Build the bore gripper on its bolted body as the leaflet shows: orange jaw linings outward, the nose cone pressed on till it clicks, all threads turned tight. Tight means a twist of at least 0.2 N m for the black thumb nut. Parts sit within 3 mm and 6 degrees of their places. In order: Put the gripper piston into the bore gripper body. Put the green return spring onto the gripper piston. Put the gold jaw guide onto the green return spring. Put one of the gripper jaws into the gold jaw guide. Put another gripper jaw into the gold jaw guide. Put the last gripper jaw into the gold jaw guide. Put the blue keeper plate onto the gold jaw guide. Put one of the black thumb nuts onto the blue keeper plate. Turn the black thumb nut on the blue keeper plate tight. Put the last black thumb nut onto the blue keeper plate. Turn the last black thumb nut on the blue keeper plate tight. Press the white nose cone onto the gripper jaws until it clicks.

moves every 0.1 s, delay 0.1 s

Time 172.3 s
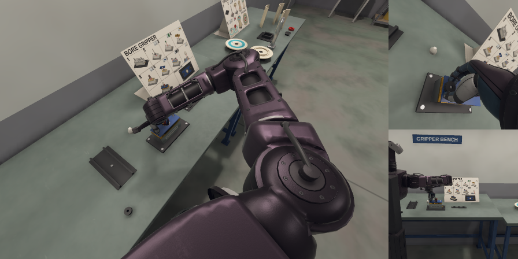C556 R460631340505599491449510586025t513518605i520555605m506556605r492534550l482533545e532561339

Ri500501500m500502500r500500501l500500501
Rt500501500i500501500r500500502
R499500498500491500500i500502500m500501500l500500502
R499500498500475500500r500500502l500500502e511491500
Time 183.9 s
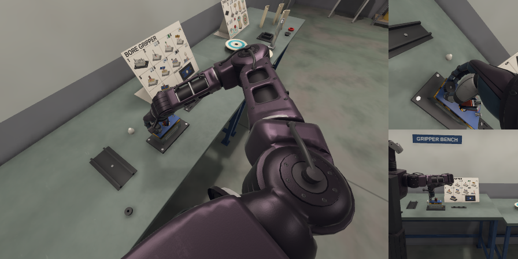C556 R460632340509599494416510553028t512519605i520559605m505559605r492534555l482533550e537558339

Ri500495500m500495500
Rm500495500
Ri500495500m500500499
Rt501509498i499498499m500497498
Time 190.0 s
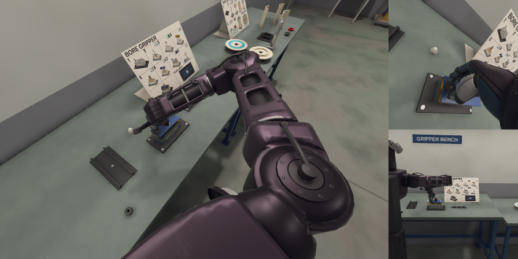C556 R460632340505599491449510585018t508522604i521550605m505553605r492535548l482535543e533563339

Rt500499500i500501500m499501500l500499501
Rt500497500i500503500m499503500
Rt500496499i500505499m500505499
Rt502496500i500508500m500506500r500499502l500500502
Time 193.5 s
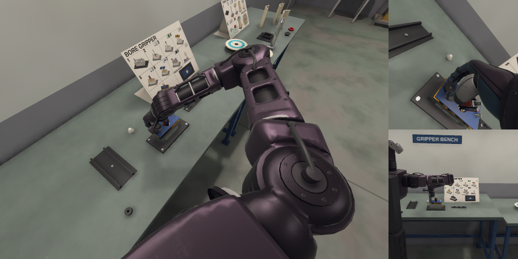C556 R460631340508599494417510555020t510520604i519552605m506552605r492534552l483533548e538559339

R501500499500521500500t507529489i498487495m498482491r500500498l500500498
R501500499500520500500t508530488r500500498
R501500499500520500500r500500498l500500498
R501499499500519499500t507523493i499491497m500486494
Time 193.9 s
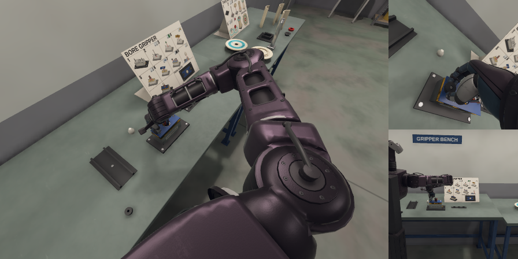C556 R460632340506599492437510577018t508521603i520551604m504552605r492534550l482533545e535561339

R501499499501513499500t503507499i499497499m501495498r500500501l501500500
Rt502498500i499501500m500501500l500500501
R501500499500501500500t502496500i499504500m500503500
Rt502495500i500505500m500504500
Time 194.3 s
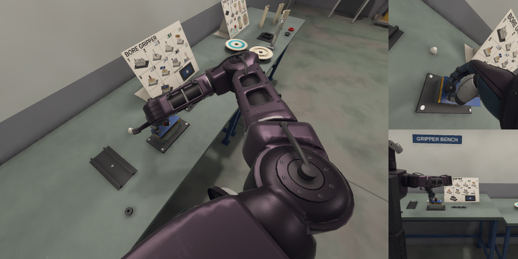C556 R460631340505600492449510586021t507519603i520552605m505554606r492533550l482533545e533563339

Rt504496500i500507500m500507499r500500502l500500501
Rt504500501i500506501m500505500l500500503
Rt503502501i500503501m500503500
R499499498500497500500t502503501i500501500r500500502l500500502
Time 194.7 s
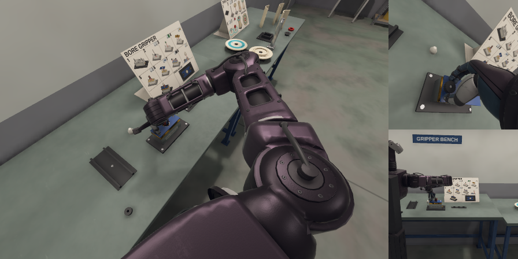C556 R460632340505599491449510586032t511516604i520560605m505560605r492533552l482533547e532563339

R499499498500486500500l500500501e507492501
R499499499500474500500r500500502l500500502
R500499499500468500500
R500499499500469500500r500500502
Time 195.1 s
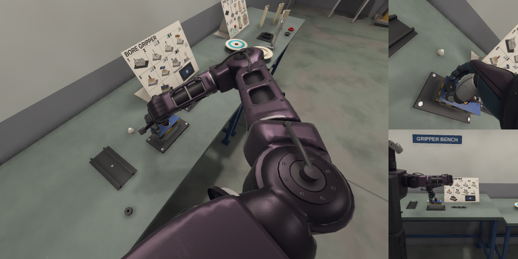C556 R460631340507599493430511570029t512518605i520560605m505561606r492533554l482533550e535560339

R499499499500480500500
hold
hold
Rt500501500i500496501m501494500
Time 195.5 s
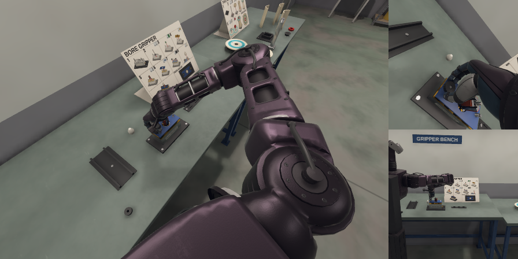C556 R460631340509599494415511551030t512518605i520560605m505561606r492533556l482533550e537558339

hold
Ri500495500m500494500
Ri500493500m500494500
Ri500493500m500494500
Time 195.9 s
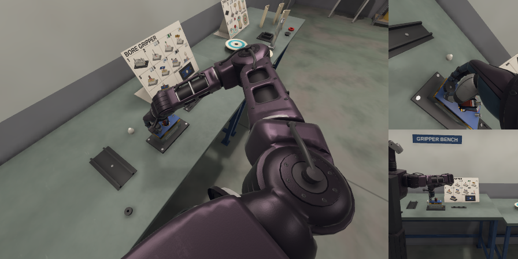C556 R460631340509599494415511552024t512518605i520555606m505555606r492533556l482533550e537558339

Rm500499499
Rt501514497i499494498m499494497r500501499l501500499
Rt503527491i498489495m499489494r500500498l501500498
R501500498501501500500t503527491i498489495m499488495r500500497
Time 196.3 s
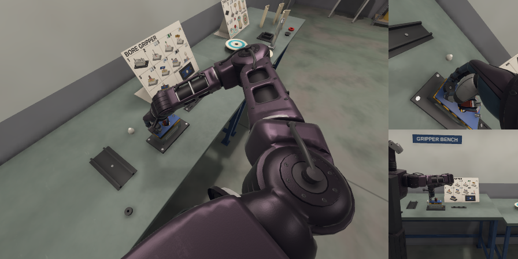C556 R460631340509599494415511552021t512519605i520552606m505552605r492534555l482533550e537558339

R500500499501506500500t503524492m500489495l500500498
R500499499500513500500r500500498l500500498
R500499499500516500500t505526491i497487495m500487494r500500498
R500500499500517500500t506528490i497486495m499486494r499500498l501500498e493503500
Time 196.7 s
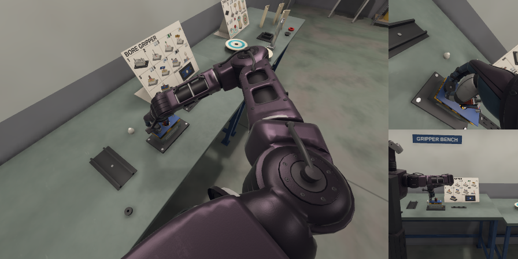C556 R460631340508599494422510562019t510521604i520552605m506553605r492534552l482533547e537559339

R500499499500517500500t508531488i497485494m498484492r499500498
R500499499500517500500t509532487m498483492r500500498l500500498
R501500499500517500500t510532487r500500498l500500498
R501499499500516500500r500501498
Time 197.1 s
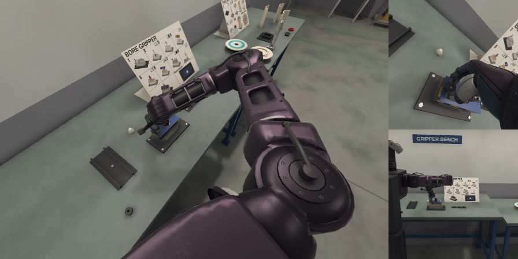C556 R460632340506599492439510579019t508521604i520551605m507553605r492533550l482533545e535561339

R501499499500510499500
hold
Rt512532486m496482491r500501499l500501499
hold
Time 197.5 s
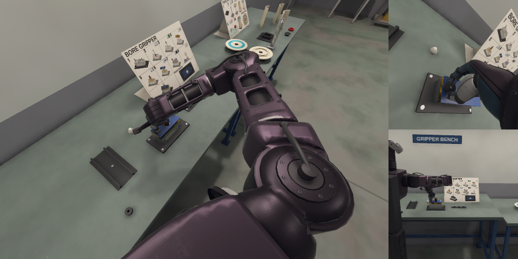C556 R460632340505599491449510585018t508521604i520551605m508553605r492534548l482533544e533563339

Rt510525492i498489496m498486494
Rt504508499i499496499m503495499
Rt500498500i500501500m504502500r500499501l500499501
Rt500497500i500503500m503504500
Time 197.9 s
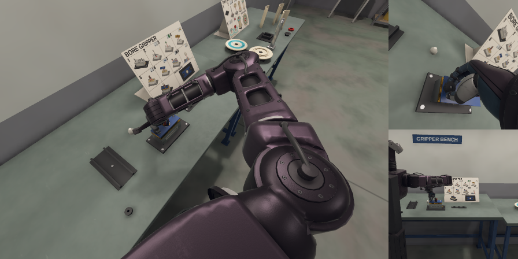C556 R460632340505599491449510585019t508521604i520552605m505553606r492535548l482534543e533563339

Rt500495500i499504500m501506500
Rt503495500i499507500m501508500r500500503l500500501
Rt504499500i499507499m499505499l500501503
Rt504502500i500504499m499501499r500499503l500500503
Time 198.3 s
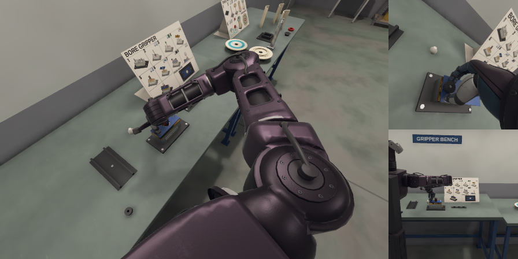C556 R460632340505599491449511585031t509516604i520559605m507560606r492534550l482533545e532563339

Ri500501500r500501503
Rm499499500r500500503l500500501
Rr500500503l501500503
Ri500499500l501500501
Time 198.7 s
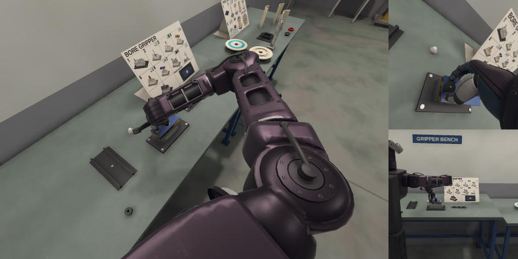C556 R460632340505599491449511585030t512518604i520561605m506560605r492534554l482533548e532563339

Rl501500502
R499498499t500494500i500506500m500506500l500500501
R499486498
R498473494500498500500e503483502
R495468481501491500500e501481502
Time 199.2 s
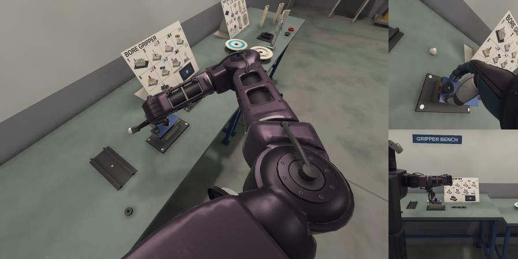C556 R460628339505599491449510585039t512513604i520566605m505565605r492533555l482533550e533561339

R492472467501483501500e497483501
R489479457501475501500e496489501
R488487453501471501500e491494500
R487492451501469501500
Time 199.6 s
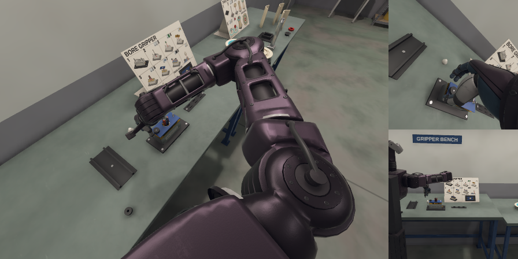C556 R456617326506600494427508568041t512512604i520567605m505566605r492533555l482533550e532554340

R487497451501469501500
R487500450500468501500
R488503450500468502500
R488506451500469502500e475503497
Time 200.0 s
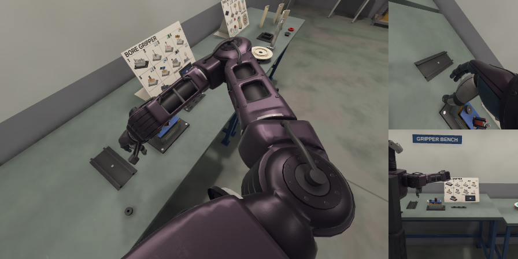C556 R451617306506600499404506529041t512512604i520567605m505566605r492533555l482533550e525554339

R488508451500469502500e472503496
R487511453499469502500e470504494
R488516453499469502500e469506493
R489521456499469502500e468510490
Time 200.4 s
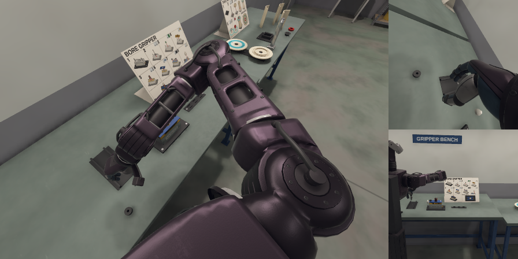C556 R446620286503600501402503483041t512512604i520567605m505566605r492533555l482533550e513555338

R490525459499469501500e467510488
R491533464499470501500e465509485
R492539470499473502500e468512484
R494538481499481501500e481523487
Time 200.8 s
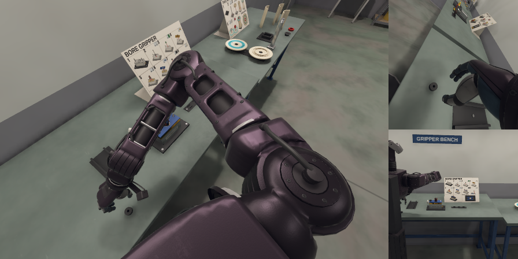C556 R442632269501600501418501442041t512512604i520567605m505566605r492533555l482533550e498559333

R497533490499490500500e496531492
R500520496
hold
hold
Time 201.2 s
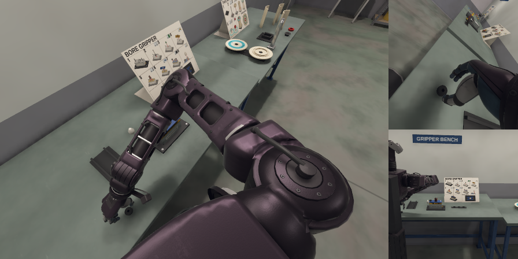C556 R441644266500600500427500432041t512512604i520567605m505566605r492533555l482533550e494569329

hold
hold
hold
hold
R500510499
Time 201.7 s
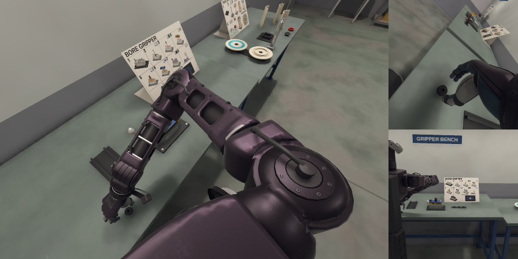C556 R441644266500600500427500432041t512512604i520567605m505566605r492533555l482533550e494569329

R499520499
R499522499e505522496
R500518499501500501500e508522497
R500511500e506514498
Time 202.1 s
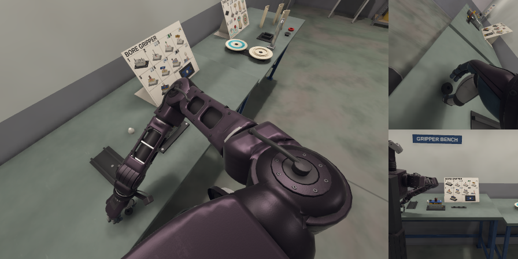C556 R441651266500600500427500432041t512512604i520567605m505566605r492533555l482533550e495575327

Re503505499
R500500499500500500500
Rt501506500i500495500m500496500
hold
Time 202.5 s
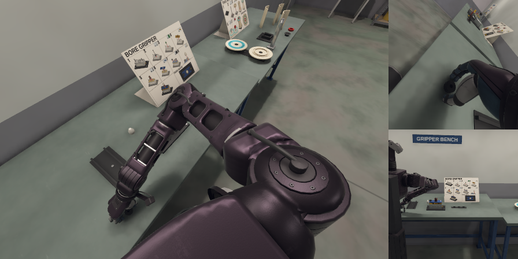C556 R441653266500600500427500432041t512512604i520566605m505566605r492533555l482533550e496578327

Ri500495500m500496500
Rt500504500i500495500m500496500
Rt500503500i500495500m500496500
Rt500503500i500495500m500496500
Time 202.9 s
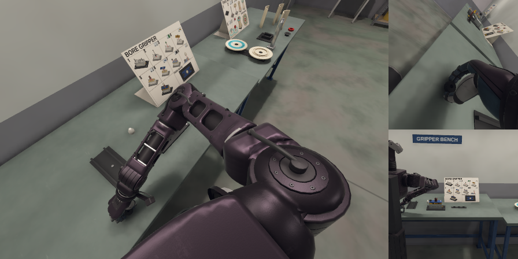C556 R441653266500600500427500432029t513519604i520559605m505560605r492533555l482533550e496578327

Rt500503500i500495500m500496500
Rt500504500i500495500m500496500
Rt500499500i501500500m500496500
Ri500501500m500496501
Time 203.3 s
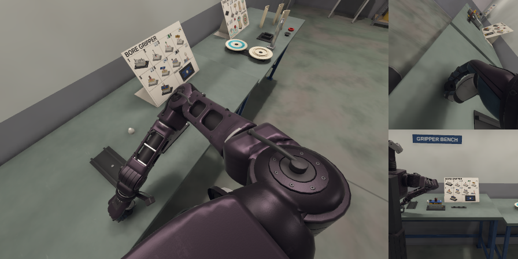C556 R441653266500600500427500432022t513521605i520555606m505556605r492533555l482533550e496578327

Rt500503499i500497499m499500500
Rt500510498i499495499m500499499r500500499l500500499
Rr500500497l500500498
Rt500507499
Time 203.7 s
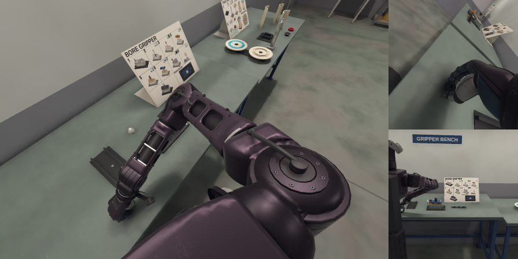C556 R441653266500600500427500432021t512521604i520555605m505555605r492533555l482533549e496578327

Rt501507499i499495499m500497499l501500498
Rt501508499i499494499m500496499r500500498l501500498
R499500499t501508498r500500498
R499497499t501509498r500500498l500500498
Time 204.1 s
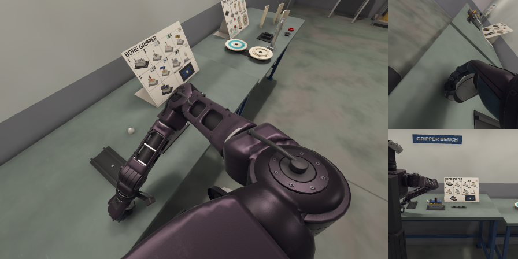C556 R441653266500600500427500432021t512522605i520555606m505555605r492533551l483533547e496578327

R500483500r500500498l500500498
R501467502500501500500i499494498r500500498
R503456507500503500500t501510498m500496498l500501498
R505451512500504500500r499501499
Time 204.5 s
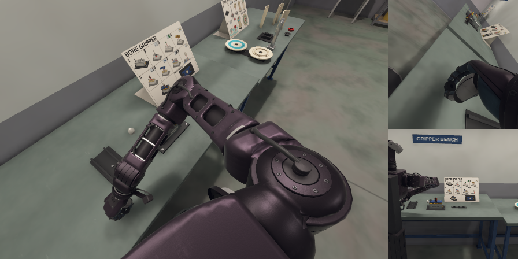C556 R441644267500600500426500433020t512522604i520554606m505555605r492533549l482533545e497574329

R507451518500506500500t502512497i499494498
R509454524500507499500l500501499
R511459530500507499500r500501499
R513463535500506500500i499493498
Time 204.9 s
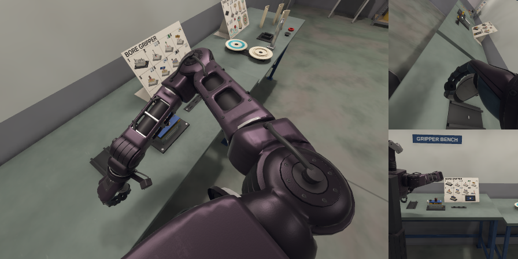C556 R444624276500600500420500440020t513522604i520555605m505555605r491534548l482535543e504559335

R515468539500506500500e537460507
R516472542500507499500e541465505
R515476544500507499500e542475502
R516481546500507500500e543484500
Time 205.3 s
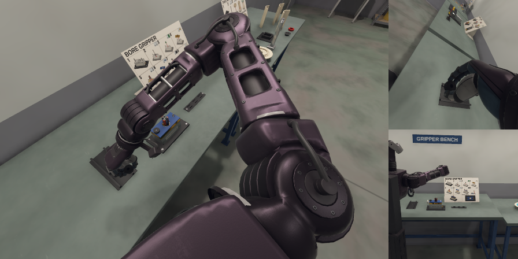C556 R451610293500600500415500448020t513522604i520555605m505555605r492535547l482535543e520543339

R517485547500507500500e544494499
R517488547500506499500e540501498
R518492549500506499500e537506497
R518495549501507500500e532508496
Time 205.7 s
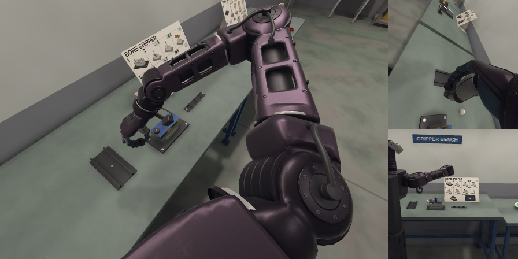C556 R458604313500600500410499456020t513522604i520555605m505555605r492535547l482535543e538540338

R518499549501507500500e527507495
R518503548500507499500
R517507549500507499500
R517510548501506500500
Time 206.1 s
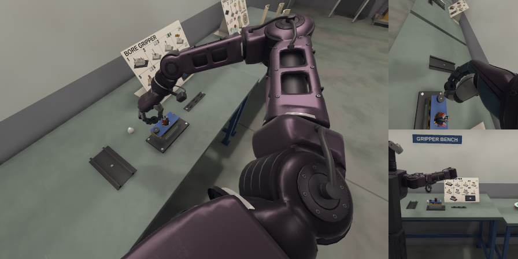C556 R466604334499600499406499466020t513522604i520555605m505555605r492535547l482535543e550542336

R517516546501506500500
R516522544501507500500
R514531539501506499500t500511497r500501499e497515502
R511537531501505499500e493517502
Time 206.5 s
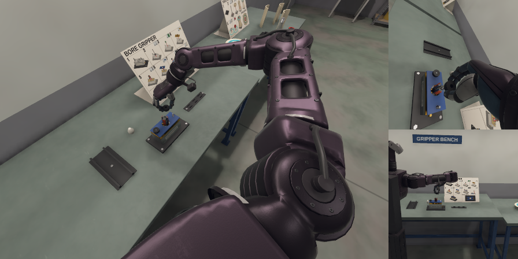C556 R473612354499600500403499474020t513522604i520555605m505555605r492535547l482535543e553549336

R506537518501503500500e492516502
R502532507e492516502
R500519501e497510500
hold
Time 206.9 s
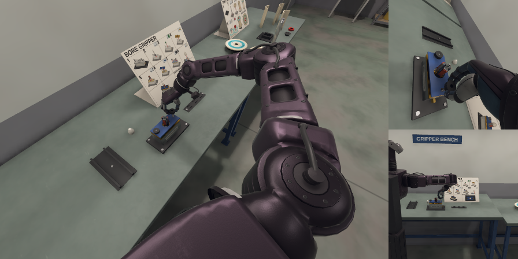C556 R476627361500600500403500477020t512522604i520555605m505555605r492536547l482535543e550556336

hold
hold
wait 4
R500500498
R500502498
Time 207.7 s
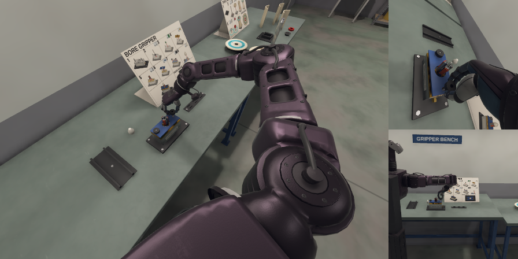C556 R476627361500600500403500478020t512522604i520555605m505555605r492536547l482535543e550557336

R499503498
R499503499
R499503499
R500502499
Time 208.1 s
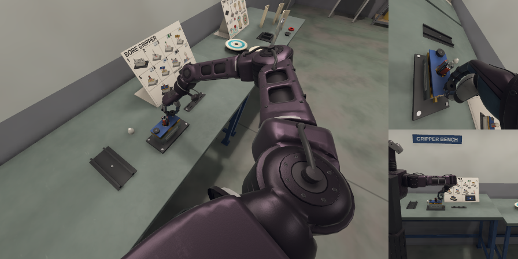C556 R476629361500600500403500478020t512522604i520555605m505555605r492536547l482535543e549558337

hold
hold
hold
R499501498t502513497i499492498m499494498
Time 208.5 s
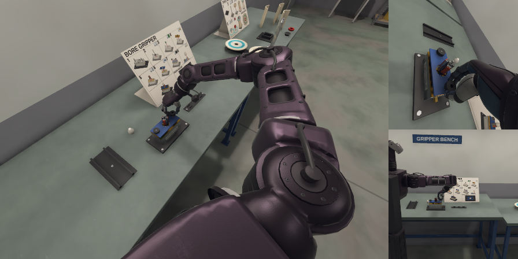C556 R476629361500600500403500478020t512522604i520555605m505555605r492536547l482535543e549558337

R499502498t502514496
R500503499
R500502499500502500500m500495498
R500502499500513500500t501514496i499492497
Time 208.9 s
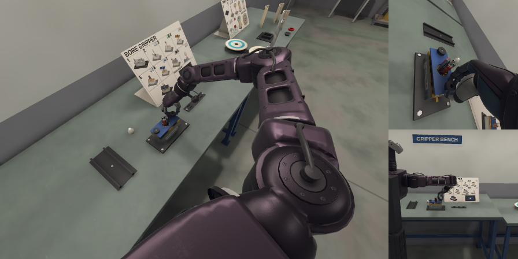C556 R476630361500600500402500478019t513522604i520554605m504554605r492536547l482535543e549559337

R499500499500524500500
R499500499501530500500e503477501
R499500499501530500500
R500500499500526500500e495477501
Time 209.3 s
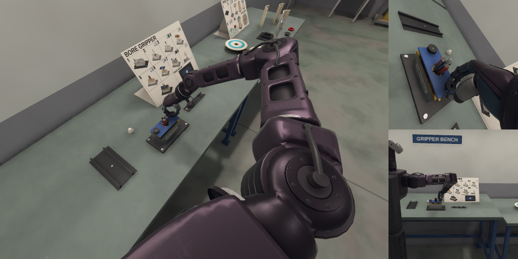C556 R476631361500600501401500512019t512522604i521554605m505554604r492536547l482535543e551554337

R499500498499522500500
R499500498499521500500e510511498
R499500499500521500500
R500500500500522500500
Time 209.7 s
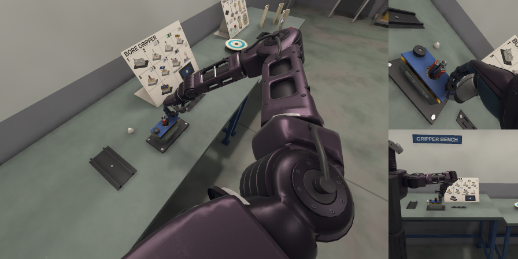C556 R476631361500600500410500543019t511522604i521554605m505555605r492536547l482535543e551549336

R500500499500533500500e506524497
R500500499500546500500
R500500500501554500500t504514496m500494498
R500500500501557500500e467509507
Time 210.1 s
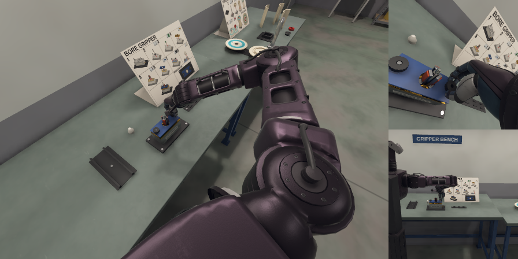C556 R476630361500600500444500583019t511523604i521554605m505555605r492536547l482535543e552558336

R500500499500558500500e454496509
R499501499499556500500i498492498e444479509
R500499500497544500500t501506499i499496499m500497499e452471505
R501497501492527501500t500499500i501500500m500501500e475476502
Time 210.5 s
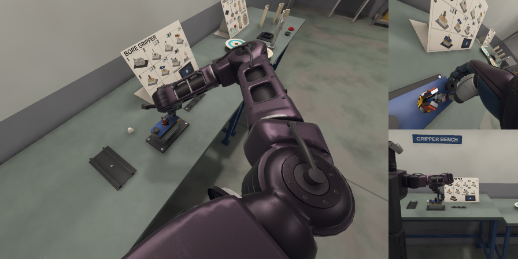C556 R476630361499600499520501598019t512523604i520554605m505555605r492536547l482535543e535556339

R501498501491498501500t500498500i500502500m500502500e500483499
R500498500494467500500t501497500i500504500m500504500
R499498499498449500500m500503500e535499498
R499499498500443500500e541505496
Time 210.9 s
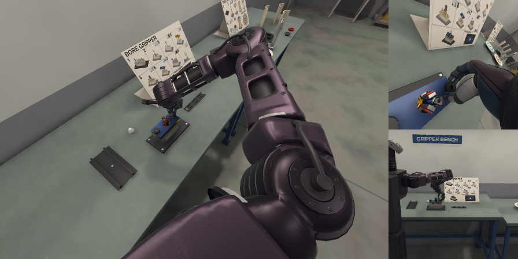C556 R476630362500599489503511599026t512519604i521557605m505558605r492536547l482535543e533550339

R499499498500442500500i500501500
R499499498500443500500i500501500r500500501l500499502
R499499498500449500500i500502500m500501500r500499503l500499503
R499499498501458501500r500498506l501498503
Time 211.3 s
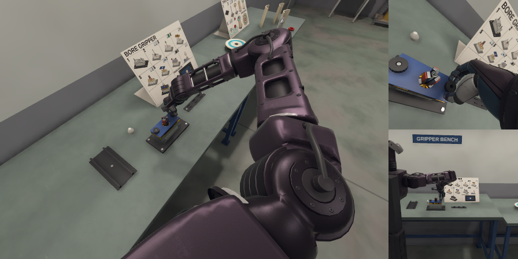C556 R476630361508599492430511570028t512518604i521559605m505559605r492535547l482534544e545550338

R499499499500465501500i499501500l500499504
R499499499500467500500e502506500
R499499499501466500500r500500502l500500503
R500500498500463500500r500500502
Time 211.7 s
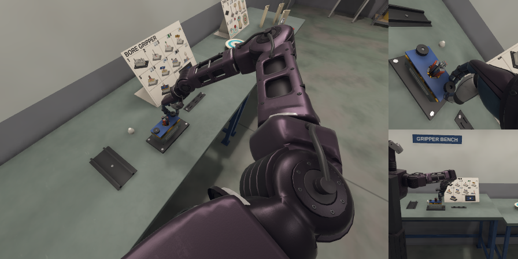C556 R476630361511599497404511525029t512518604i520560605m505560605r492534553l482533548e546548338

R499499498500464501500t501505500i500496500m501496500r500500502l501500502e503533498
R499499497500472501500
R501499498500485501500t501500500i500496500r500500501
R499499499500508500500t500499500i500496500m500496500
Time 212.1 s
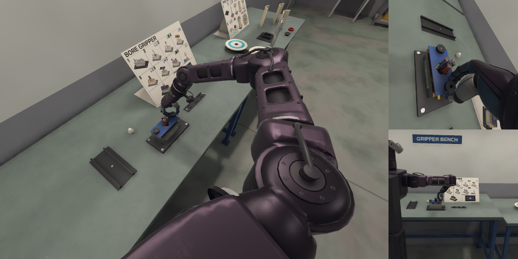C556 R476631361510599502402510482024t513520605i520557605m506556605r492534555l482533550e547559337

R499500500500529499500m500496501
R500500500501540499500i500496500m500496500
R501499499500541500500t500505499i500499499m500499499e509495498
R501499499500540501500t501511498i499497499m499497498r500500498l500500498e510504497
